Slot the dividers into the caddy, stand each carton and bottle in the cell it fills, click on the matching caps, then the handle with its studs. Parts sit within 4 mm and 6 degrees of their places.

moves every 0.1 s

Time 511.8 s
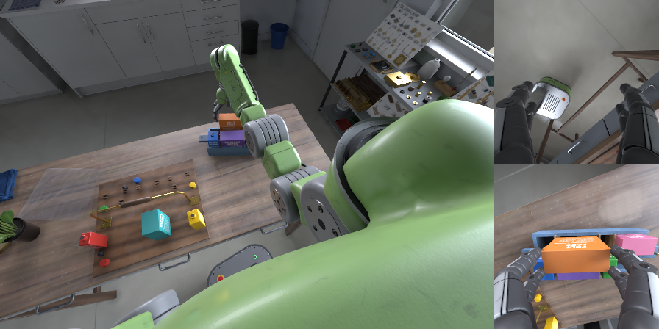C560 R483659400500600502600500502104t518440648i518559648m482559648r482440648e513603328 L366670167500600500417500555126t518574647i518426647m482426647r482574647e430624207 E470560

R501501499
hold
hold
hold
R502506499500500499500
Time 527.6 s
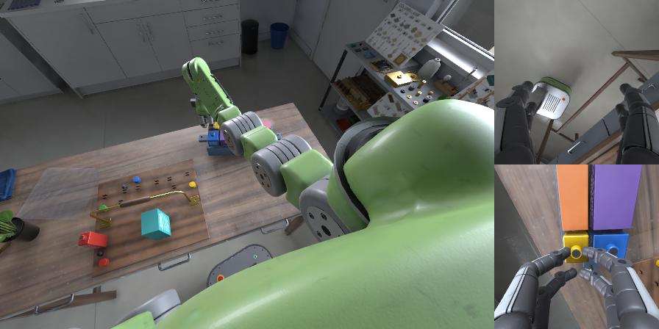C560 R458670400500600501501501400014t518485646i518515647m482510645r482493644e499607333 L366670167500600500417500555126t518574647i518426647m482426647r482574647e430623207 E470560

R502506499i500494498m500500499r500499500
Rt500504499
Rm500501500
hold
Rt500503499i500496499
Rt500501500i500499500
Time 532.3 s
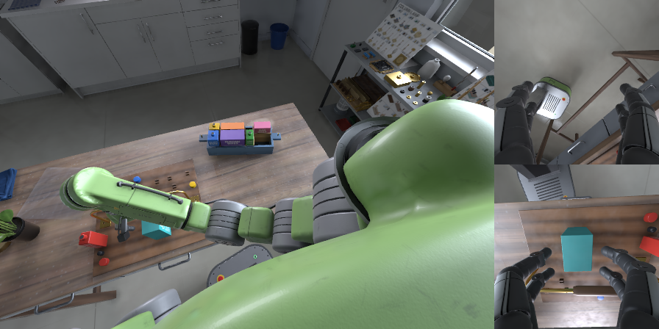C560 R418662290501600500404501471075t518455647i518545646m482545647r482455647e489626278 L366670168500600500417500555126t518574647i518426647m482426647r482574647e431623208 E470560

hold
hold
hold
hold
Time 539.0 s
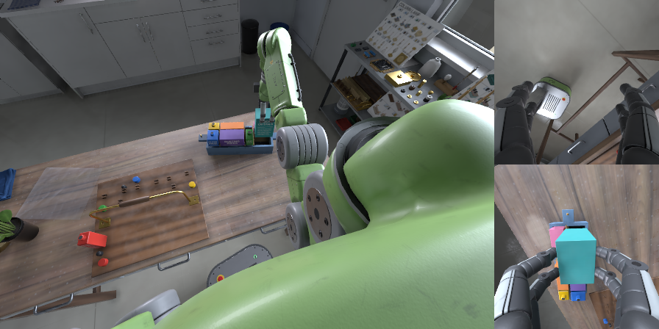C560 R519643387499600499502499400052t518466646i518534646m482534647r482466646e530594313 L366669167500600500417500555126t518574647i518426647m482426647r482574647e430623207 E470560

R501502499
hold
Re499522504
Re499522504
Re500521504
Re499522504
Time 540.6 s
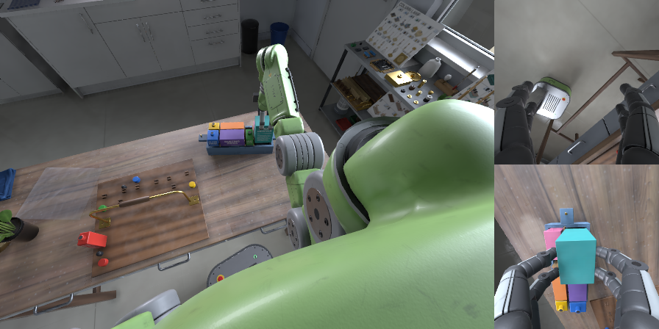C560 R519652387499600500502500400052t518466646i518534646m482534647r482466646e531600311 L366669167500600500417500555126t518574647i518426647m482426647r482574647e430623207 E470560

R500502498
R500502499
R501501499
hold
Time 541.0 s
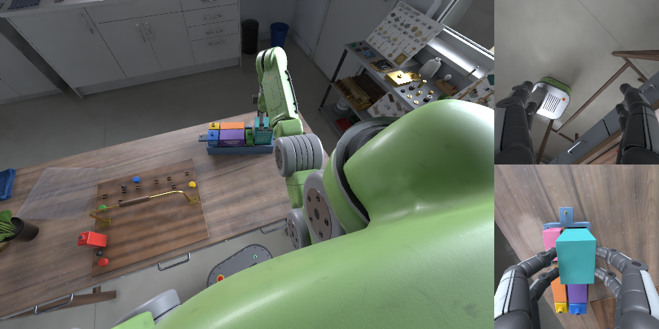C560 R519654387499600500502500400052t518466646i518534646m482534647r482466646e531601312 L366669167500600500417500555126t518574647i518426647m482426647r482574647e430623207 E470560

hold
hold
R501504500
R501512500e500513503 Le500499500
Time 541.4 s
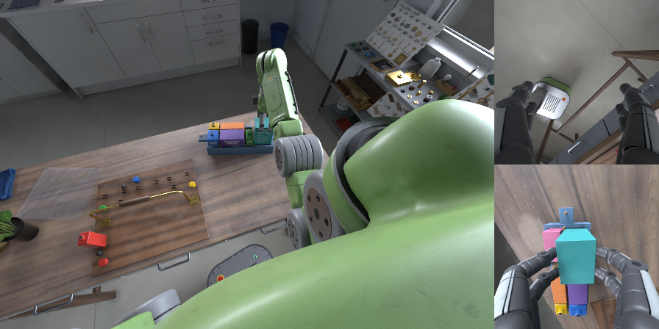C560 R519656387499600500502500400052t518466646i518534646m482534647r482466647e531601312 L366669167500600500417500555126t518574647i518426647m482426647r482574647e430623207 E470560

R501517500
R501519499
R501519499500500500500
R501519498
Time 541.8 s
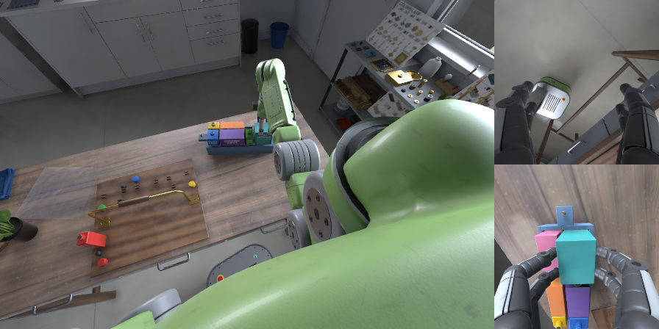C560 R519664387499600499502499400052t518466646i518534646m482534647r482466646e531607312 L366668167500600500417500555126t518574647i518426647m482426647r482574647e430622207 E470560

R500516499
R500511499
R501505499
hold
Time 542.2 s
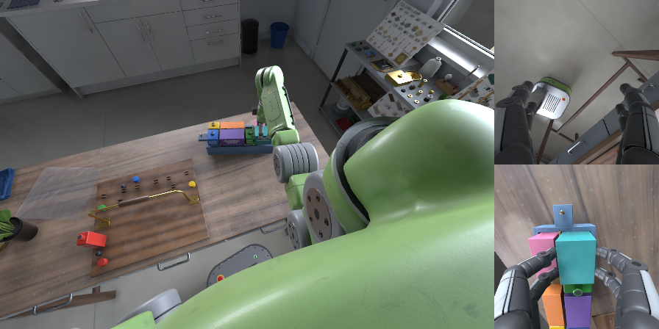C560 R519668387499600499502499400052t518466646i518534646m482534647r482466646e531610311 L366668167500600500417500555126t518574647i518426647m482426647r482574647e430622207 E470560

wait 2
R500499499t500504500i500493499m500493499r500507499
Rt500501500i500499500m500499500r500501500
Rt500499500i500501500m500501500r500499500
R501500499t500499500i500502500m500502500r500499500
R501500499t500498500i500502500m500502500r500498500
Rt500497500i500503500m500503500r500497500
Rt500496500i500504500m500504500r500496500
hold
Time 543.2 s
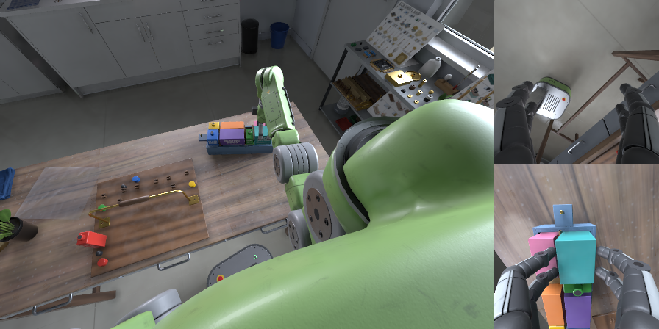C560 R519668387499600499502499400061t518461647i518538647m482539647r482462647e531610312 L366668168500600500417500555126t518574647i518426647m482426647r482574647e430622207 E470560

hold
hold
Rr500499500
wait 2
R501490499
R501480499
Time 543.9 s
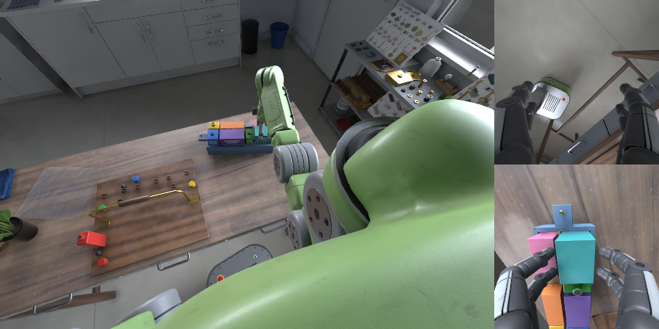C560 R519667387499600499502499400064t518460647i518540647m482540647r482460647e531609311 L366668168500600500417500555126t518574647i518426647m482426647r482574647e430622207 E470560

R501476499
R501478499
R501486500
hold
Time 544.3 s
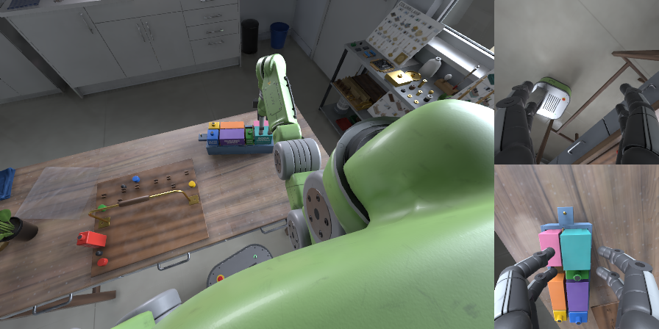C560 R519658387499600500502500400064t518460647i518540647m482540647r482460647e531605312 L366668168500600500417500555126t518574647i518426647m482426647r482574647e430622207 E470560

R501499499
hold
hold
B504507500
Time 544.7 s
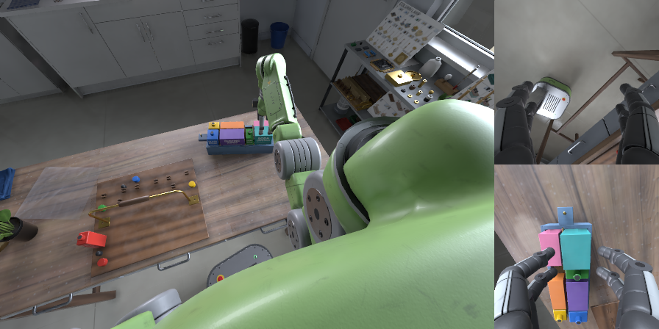C560 R519658387499600499502499400064t518460647i518540647m482540647r482460647e531605312 L366668168500600500417500555126t518574647i518426647m482426647r482574647e430622207 E470560

B510518500
B518531500
B523541500
B528549501
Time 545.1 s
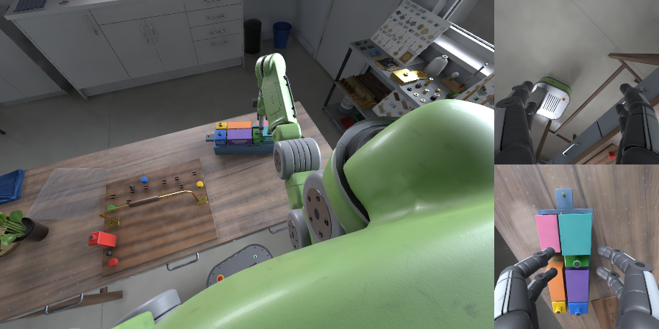C560 R517658387499600499503499400064t518460647i518540647m482540647r482460647e527605312 L364667167499600500417499555126t518574647i518426647m482426647r482574647e426622207 E470560

R494500500 B529552501
B529551500
B526546500
B522538500
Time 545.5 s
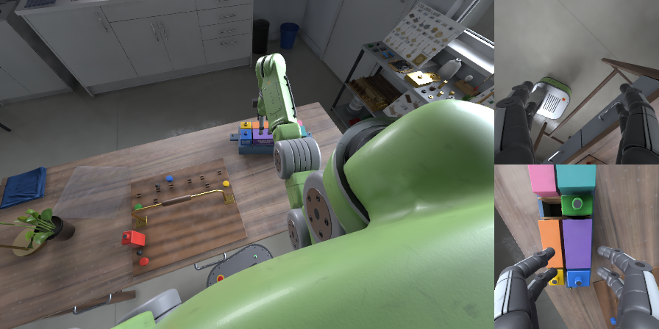C560 R520658387500600499502499400064t518460647i518540647m482540647r482460647e533605312 L367669168501600500417500556126t518574647i518426647m482426647r482574647e432622207 E470560

B516528500
B508515500
hold
hold
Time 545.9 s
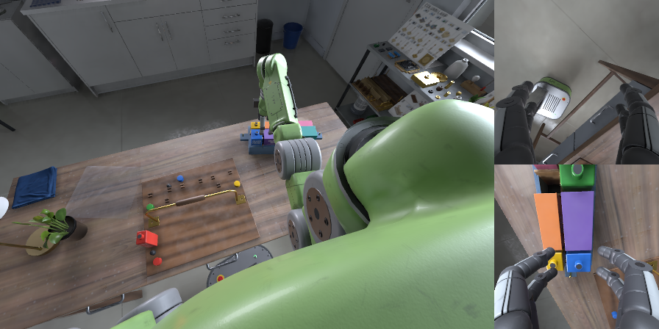C560 R521658387500600499502499400064t518460647i518540647m482540647r482460647e533605312 L368668167500600500417500556126t518574647i518426647m482426647r482574647e433622207 E470560

hold
hold
hold
hold
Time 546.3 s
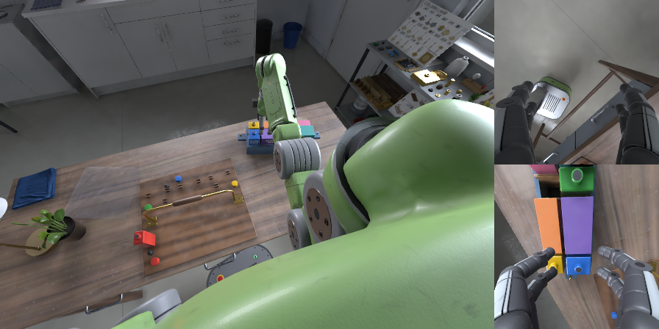C560 R518659387499600499503499400064t518460647i518540647m482540647r482460647e529605312 L366668168500600500417500555126t518574647i518426647m482426647r482574647e429622207 E470560

hold
hold
hold
hold
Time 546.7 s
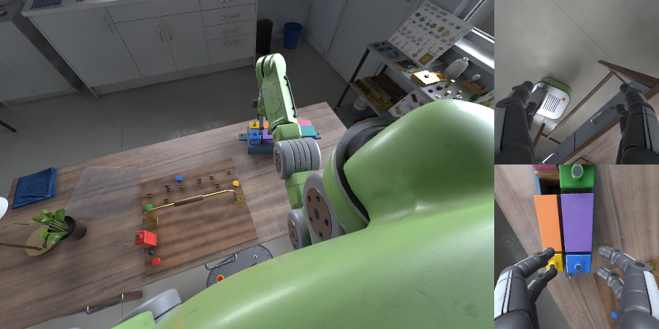C560 R519658387499600499502499400064t518460647i518540647m482540647r482460647e531605312 L366668168500600500417500555126t518574647i518426647m482426647r482574647e430622207 E470560

R492497490500501501500t500506500i500494500m500494500r500506500
R480493480500502501500t500511500i500489500m500489500r500511500
R471490471500503501500t500512500i500488500m500488500r500512500
R466489465500503501500t500502500i500497500m500497500r500503500
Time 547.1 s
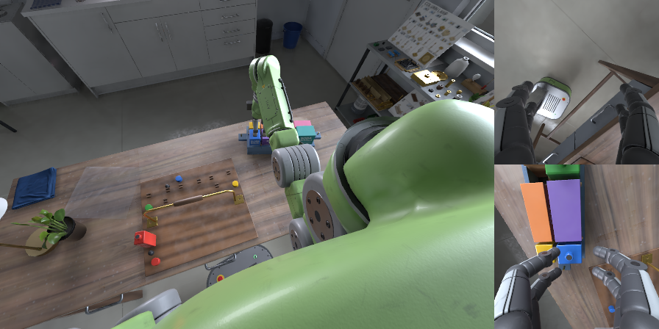C560 R511656380498600500500500400046t518470647i518531647m482531647r482469647e529606305 L366668167500600500417500555126t518574647i518426647m482426647r482574647e430622207 E470560

R464489462500503502500t500506498i500491498m500491498r500509498
R463490462500503502500t500504500i500496500m500496500r500504500
R463492463500504503500t500504499i500496499m500495499r500505499
R463493463501504504500t500500501i500500501m500500501r500500501
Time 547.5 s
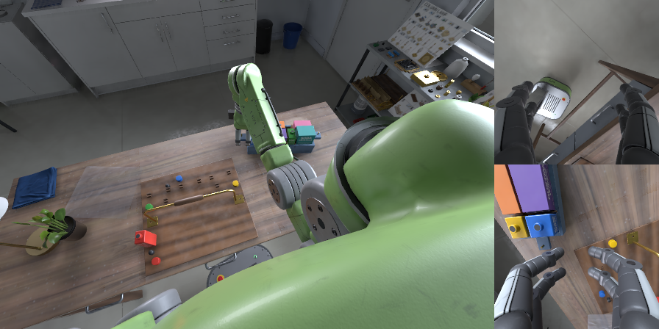C560 R495652365496600502494501400035t518474646i518526646m482525646r482474646e526608295 L366668168500600500417500555126t518574647i518426647m482426647r482574647e430622208 E470560

R463494462502503505500
R463495461503503505500
R463496461502504505500
R463496462500504504500
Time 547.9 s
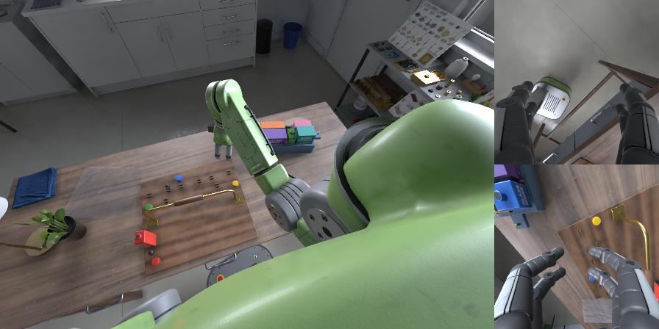C560 R478650348490599507489506401036t518474647i518526647m482526647r482474647e526614285 L366668168500600500417500555126t518574647i518426647m482426647r482574647e430622207 E470560

R463497462498503503500
R463499463497503502500
R463500463497503501500
R462500463496503500500
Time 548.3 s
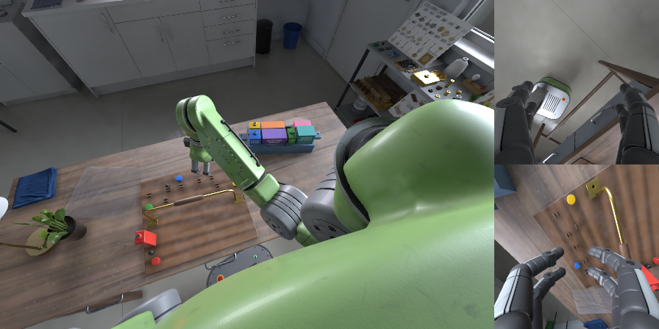C560 R462649332488599505484503401036t518474647i518526647m482526647r482474647e523616282 L366668168500600500417500555126t518574647i518426647m482426647r482574647e430622207 E470560

R462501462497504500500
R462502462498504500500
R463504462499503501500
R463504463499503502500
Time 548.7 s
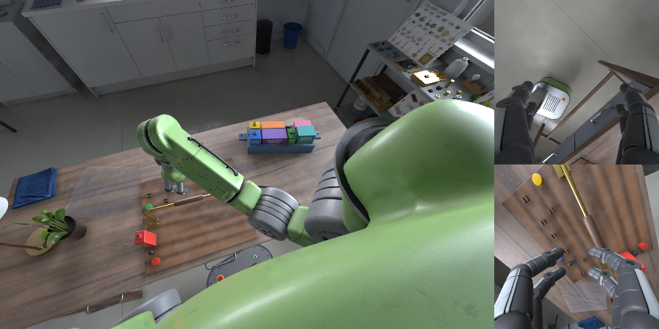C560 R445650316490599503479501402036t518474647i518526647m482526647r482474647e515617281 L366668168500600500417500555126t518574647i518426647m482426647r482574647e430622207 E470560

R463505463499504503500
R463506463500504503500
R463507462500503503500
R463508462500503503500
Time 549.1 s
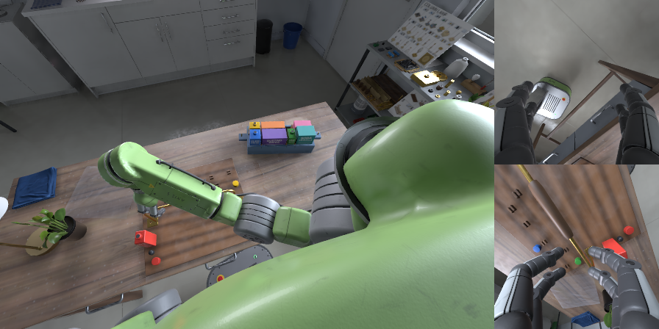C560 R431653302488599504474501404036t518474647i518526647m482526647r482474647e505620278 L366668168500600500417500555126t518574647i518426647m482426647r482574647e430622208 E470560

R464509463500503503500
R465509464500503503500
R469509468500503503500
R474509473500503503500
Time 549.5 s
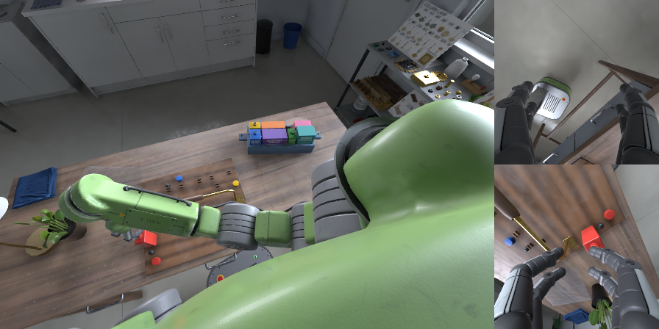C560 R413657285485599505469500405036t518474647i518526647m482526647r482474647e495622274 L366668168500600500417500555126t518574647i518426647m482426647r482574647e430622208 E470560

R481509481
R488510488500501502500
R495506495
R500502498
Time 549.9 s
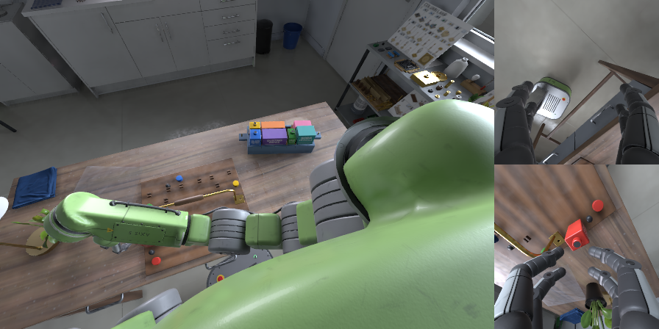C560 R407661280484599506466500406036t518474647i518526647m482526647r482474647e491623272 L367668168500600500417500555126t518574647i518426647m482426647r482574647e431622208 E470560

hold
hold
hold
hold
R501499501
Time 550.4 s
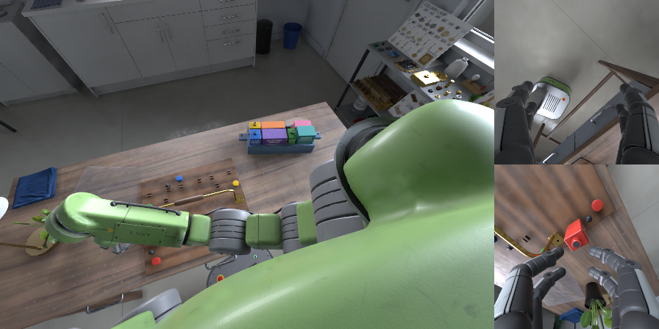C560 R407661279483598506467500406036t518474647i518526647m482526647r482474647e491623272 L366668168500600500417500555126t518574647i518426647m482426647r482574647e430622208 E470560

hold
hold
hold
R501508500
R500516499500501499500
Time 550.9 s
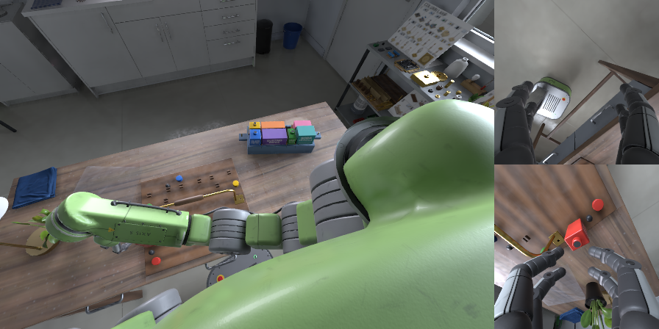C560 R407663280483598506467500406036t518474647i518526647m482526647r482474647e491623272 L366668168500600500417500555126t518574647i518426647m482426647r482574647e430622208 E470560

R500518499
R500514499
R502508500
hold
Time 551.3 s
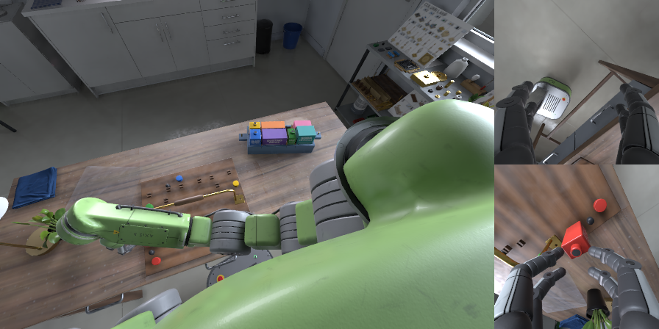C560 R407669279484599506466500406036t518474647i518526647m482526647r482474647e492626272 L366668168500600500417500555126t518574647i518426647m482426647r482574647e431622208 E470560

hold
Rt500504500i500497500m500497500r500503500
Rt500509500i500491500m500491500r500509500
Rt500513500i500488500m500487500r500513500
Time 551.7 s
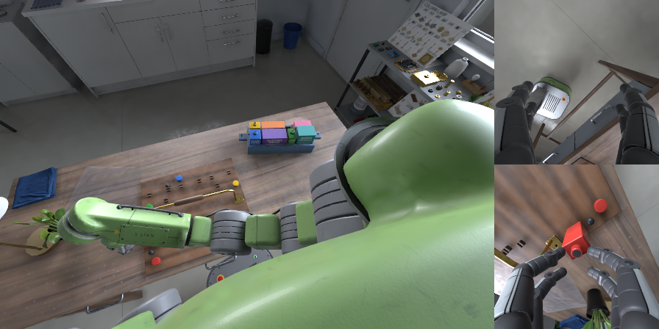C560 R407669280484599506466500406029t518478647i518523647m482523647r482477647e492626272 L366668168500600500417500555126t518574647i518426647m482426647r482574647e430622208 E470560

Rt500506500i500494500m500494500r500506500
Rt500504498i500495498m500496498r500504498
Rt500508497i500489496m500490496r500510496
Rt500509497i500488496m500489496r500511496
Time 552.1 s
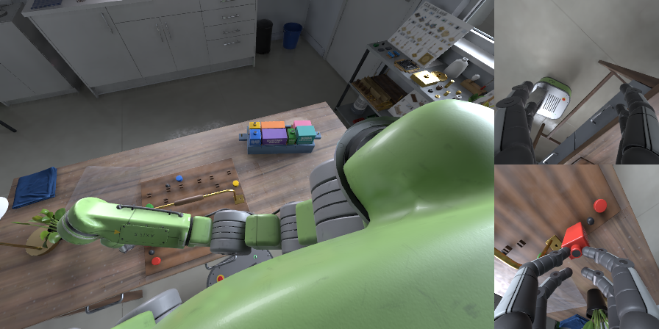C560 R407669280484599506466500406015t518485646i518515646m482513645r482487645e492626272 L366668168500600500417500555126t518574647i518426647m482426647r482574647e430622208 E470560

R501496500t500509497i500488496m500490497r500510497
R501492499t500509497i500487496m500494498r500506498
R501485499t500508497i500488496m500497499r500503499
R501479500t500505499i500492498m500501501r500499501
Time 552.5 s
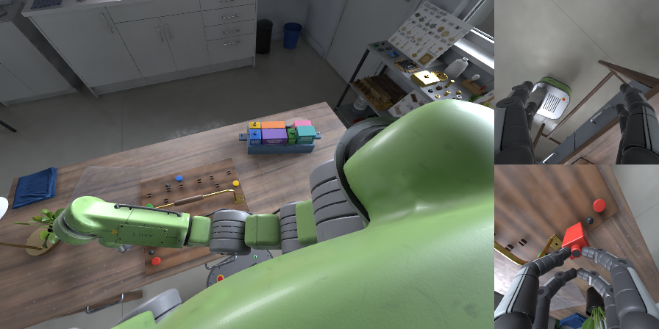C560 R407666279484599506466500406013t518486646i518515646m482506643r482493643e491624272 L366668168500600500417500555126t518574647i518426647m482426647r482574647e430622208 E470560

R501477500t500504499i500494498m500503501r500497501
R502479500m500502501r500498501
R502487500t500505498
hold
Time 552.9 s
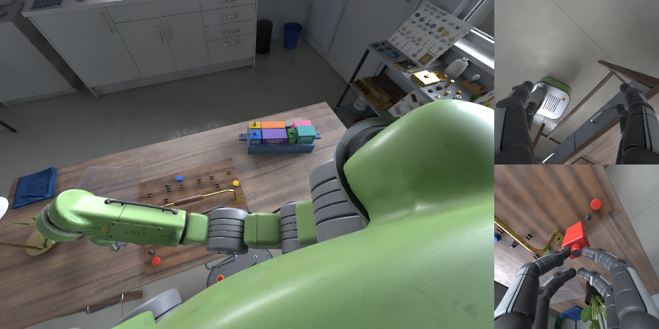C560 R407658280484599506466500406014t518485647i518515647m482509645r482491645e490621272 L366668168500600500417500555126t518574647i518426647m482426647r482574647e430622208 E470560

hold
R501485499
R501469499
R502457500i500493498
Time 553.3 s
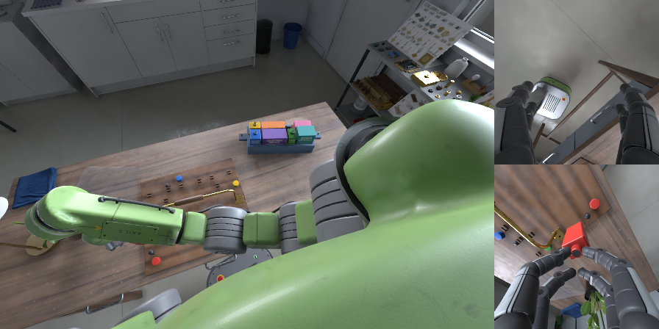C560 R407651279484599506466500406014t518486647i518515647m482509645r482491645e489618272 L366668168500600500417500555126t518574647i518426647m482426647r482574647e431622208 E470560

R503453503t500506498i500491497m500498499r500502499
R506456511t500507497i500490496m500497498r500503498
R511464521t500508497i500489496m500496498r500504498
R516474534t500509496i500487495m500495498r500504498
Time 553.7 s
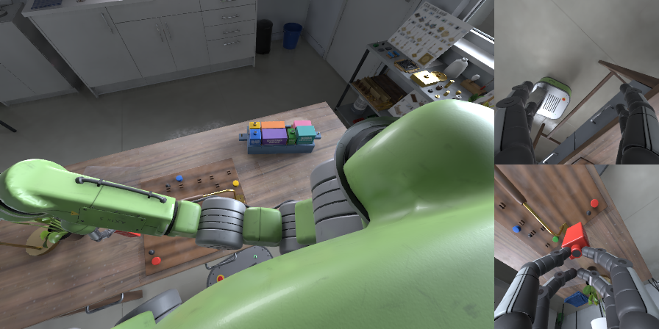C560 R409633284484598506466500406013t518486647i518515646m482507643r482493643e488607275 L366668168500600500417500555126t518574647i518426647m482426647r482574647e431622208 E470560

R520482543500501500500t500510496i500486495m500495498r500505498
R523491549
R524497550500501499500t500509496
R526500548
